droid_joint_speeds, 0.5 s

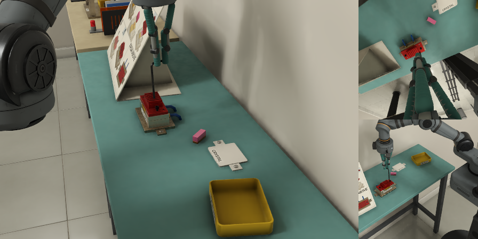R joints 2 -55 49 58 -27 86 12, 509 372 178, 3 -1 -100, 29 -96 2, 10. Torso joints 849. Base. Camera 297 -572 550, 23 84 -49, 96 -27 -2

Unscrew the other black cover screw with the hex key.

[-0.17, 0.10, 0.13, -0.30, -0.12, 0.31, 1.88, 1.00, 0.000, 0.000, 0.000, 0.000]
